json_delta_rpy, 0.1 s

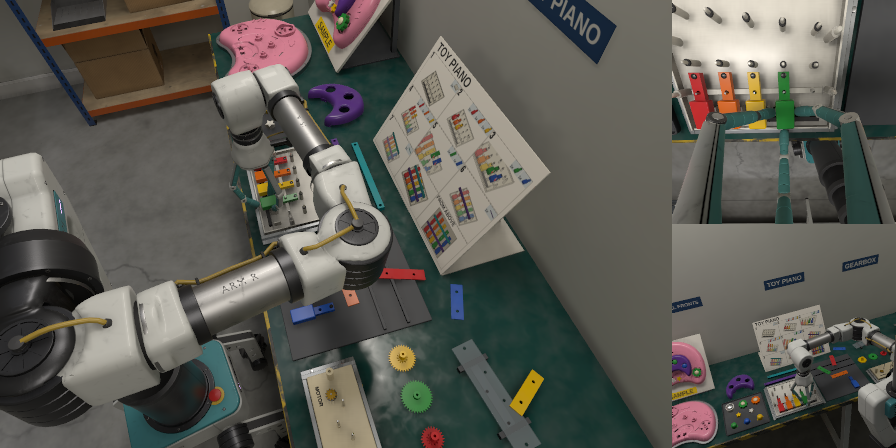R 402 156 33, 1 1 -100, -66 -75 -1, 34, tips 0 -21 199, 22 13 200, -21 12 200. Base. Camera 304 -490 812, 22 54 -82, 90 -44 -5

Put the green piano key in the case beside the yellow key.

{"arm": {"position": {"x": -1.4, "y": -8.0, "z": 6.2}, "grip": 0.24, "thumb": {"thumb_x": 0.0, "thumb_y": -2.6, "thumb_z": 0.2}, "middle": {"middle_x": -1.4, "middle_y": 1.0, "middle_z": 0.0}}}
